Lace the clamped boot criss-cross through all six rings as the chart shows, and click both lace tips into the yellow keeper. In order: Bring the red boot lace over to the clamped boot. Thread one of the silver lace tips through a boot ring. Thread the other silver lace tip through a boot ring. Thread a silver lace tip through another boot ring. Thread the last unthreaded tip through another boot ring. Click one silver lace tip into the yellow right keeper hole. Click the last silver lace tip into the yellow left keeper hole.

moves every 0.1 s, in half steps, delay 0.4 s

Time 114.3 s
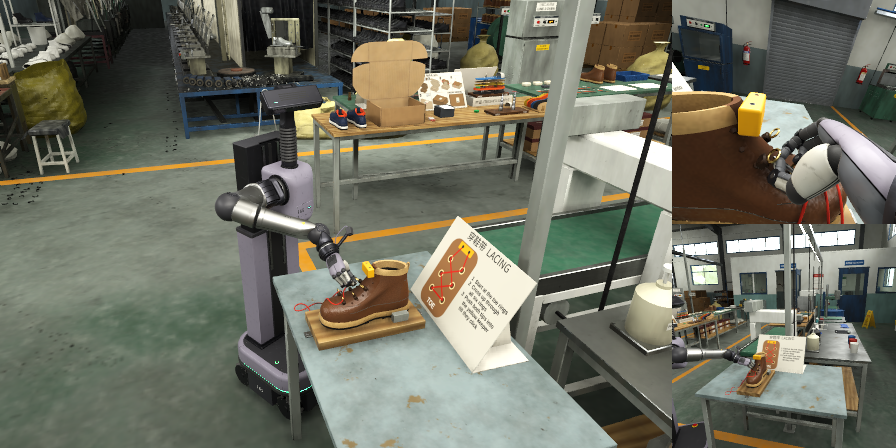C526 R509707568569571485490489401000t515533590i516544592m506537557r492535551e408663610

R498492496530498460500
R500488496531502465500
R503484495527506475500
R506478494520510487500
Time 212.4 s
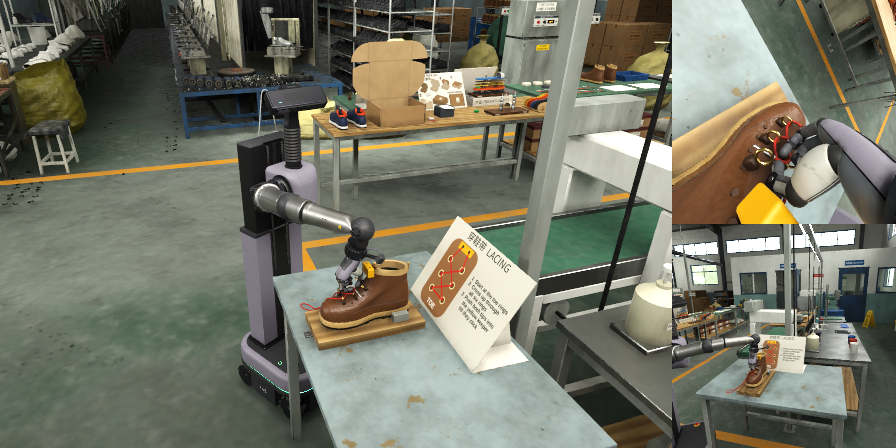C526 R508709565534591526414541470002t515529591i515550592m505537562r492534555e459663613

hold
hold
hold
hold
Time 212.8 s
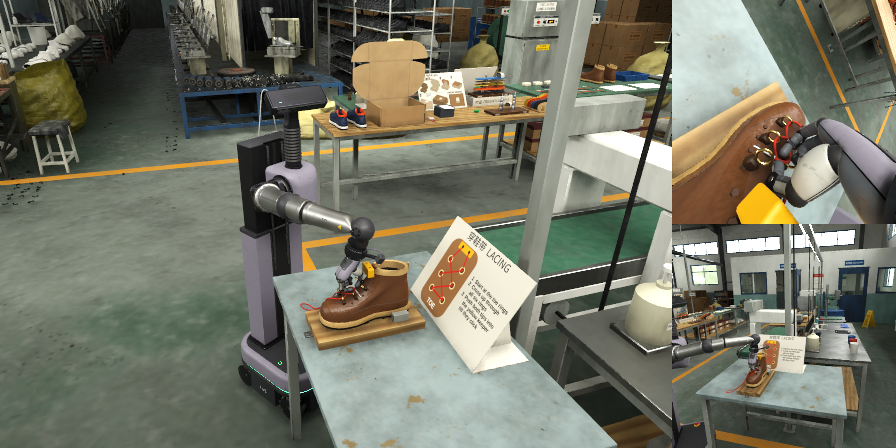C526 R508709565534591526414541470002t515529591i515550592m505537562r492534555e459663613

hold
hold
hold
hold
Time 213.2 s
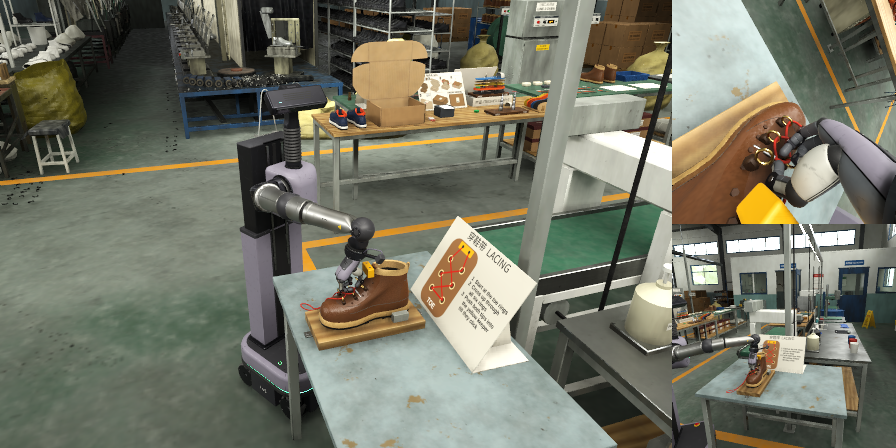C526 R508709565534591526414541470002t515529591i515550592m505537562r492534555e459663613

hold
hold
hold
hold
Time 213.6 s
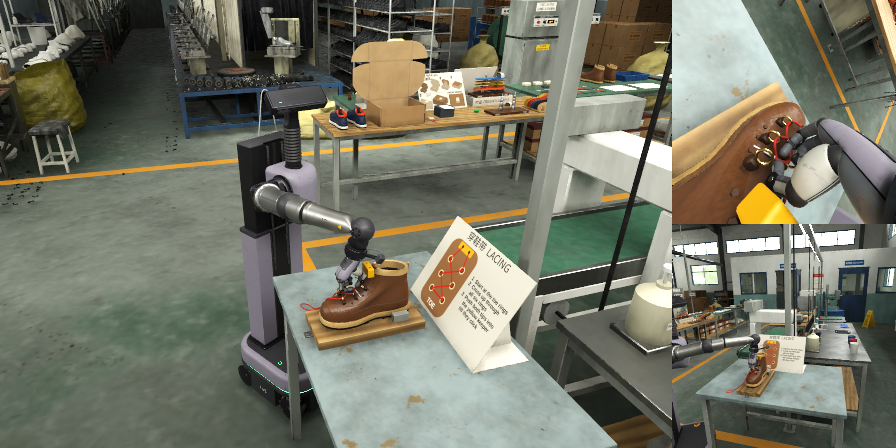C526 R508709565534591526414541470002t515529591i515550592m505537562r492534555e459663613

hold
hold
hold
hold
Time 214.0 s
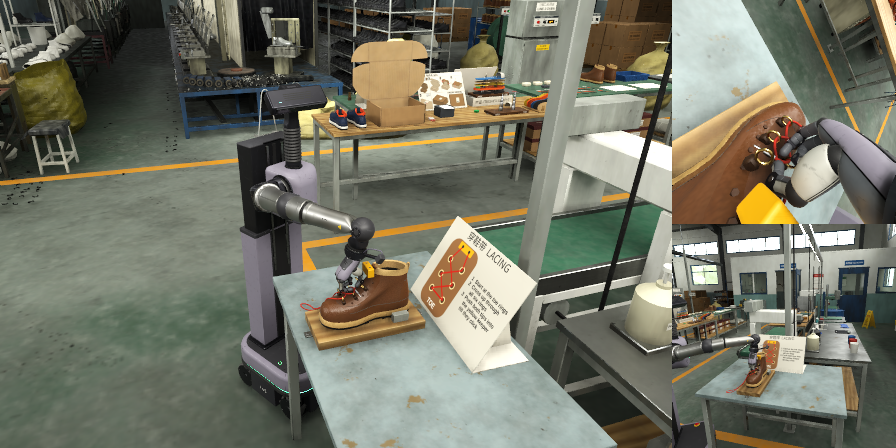C526 R508709565534591526414541470002t515529591i515550592m505537562r492534555e459663613

hold
hold
hold
hold
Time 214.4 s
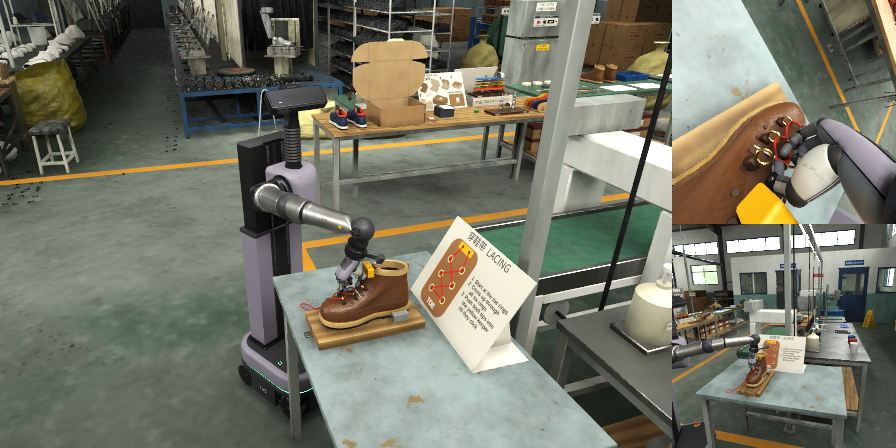C526 R508709565534591526414541470002t515529591i515550592m505537562r492534555e459663613

hold
hold
hold
hold
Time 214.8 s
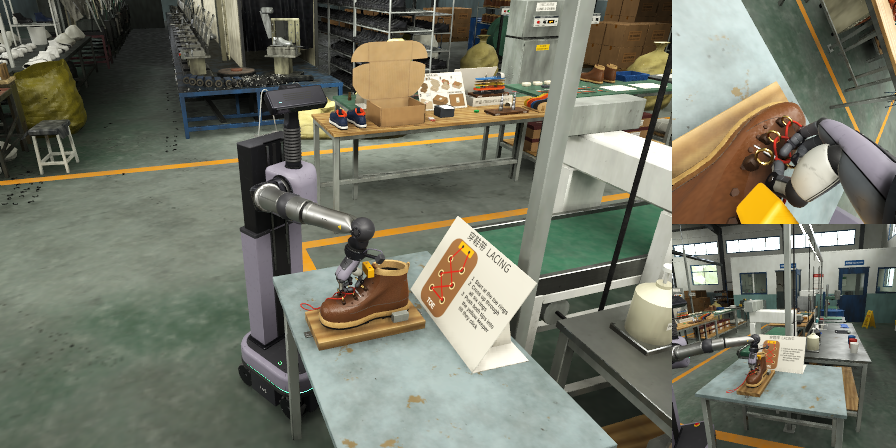C526 R508709565534591526414541470002t515529591i515550592m505537562r492534555e459663613

hold
hold
hold
hold
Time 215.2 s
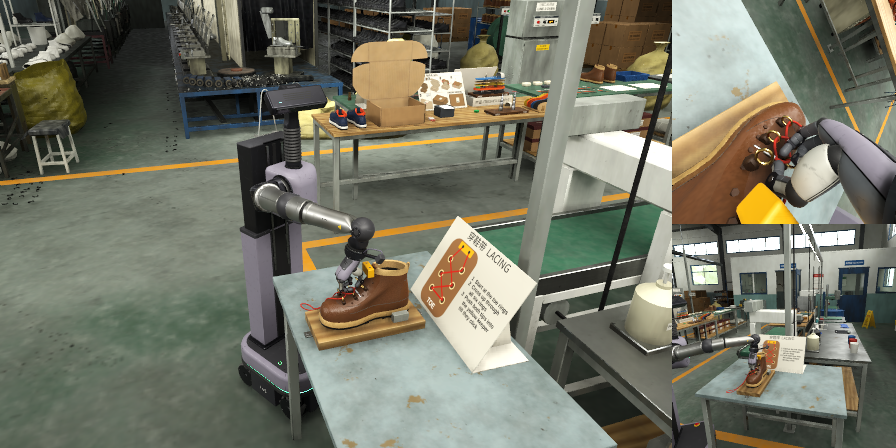C526 R508709565534591526414541470002t515529591i515550592m505537562r492534555e459663613

hold
hold
hold
hold
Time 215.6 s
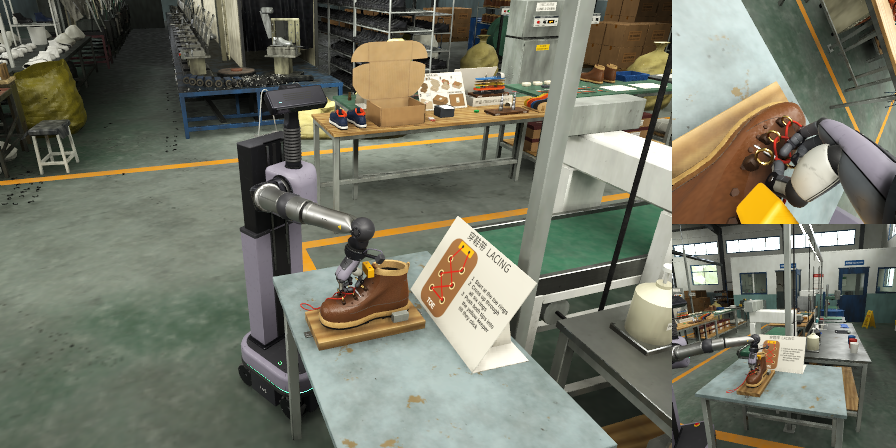C526 R508709565534591526414541470002t515529591i515550592m505537562r492534555e459663613

hold
hold
hold
hold
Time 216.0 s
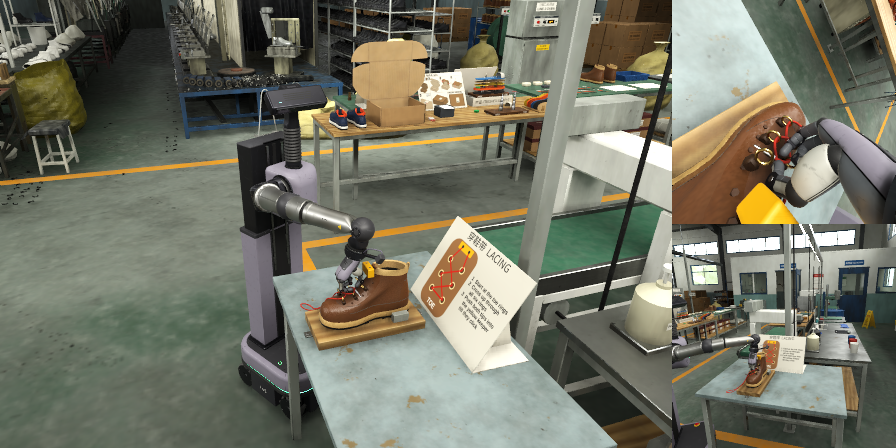C526 R508709565534591526414541470002t515529591i515550592m505537562r492534555e459663613

hold
hold
hold
hold
hold
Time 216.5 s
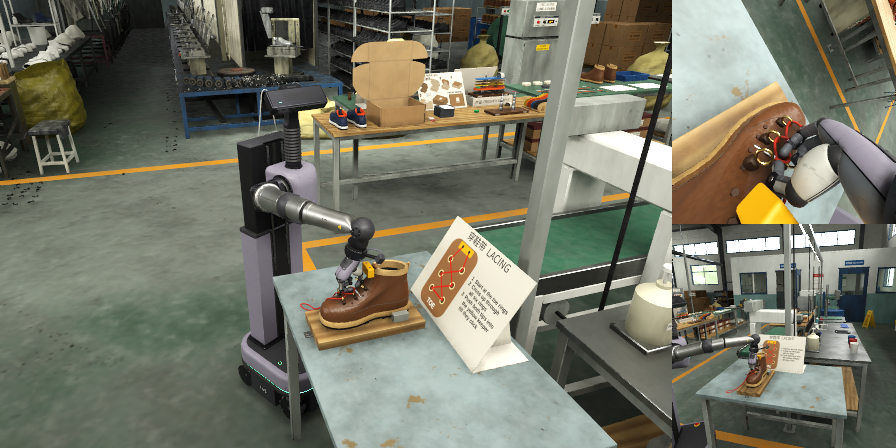C526 R508709565534591526414541470002t515529591i515550592m505537562r492534555e459663613

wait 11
R501498503
R502498501
hold
hold
hold
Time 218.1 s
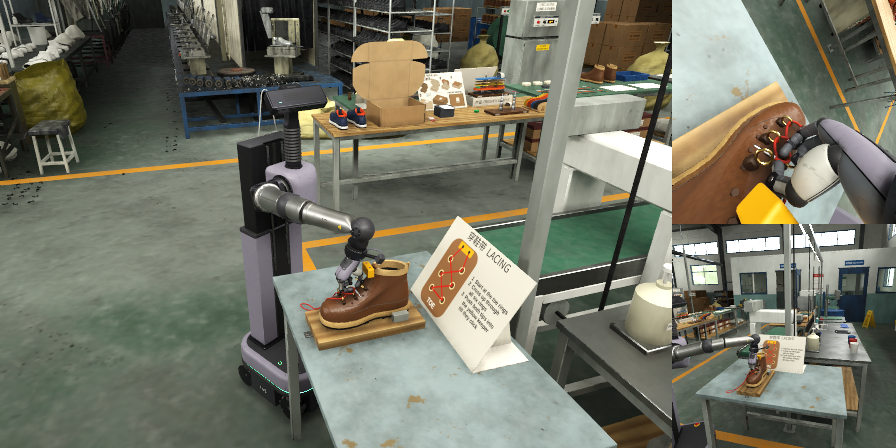C526 R508709565534591526414541470002t515529591i515550592m505537562r492534555e459663613

hold
hold
hold
hold
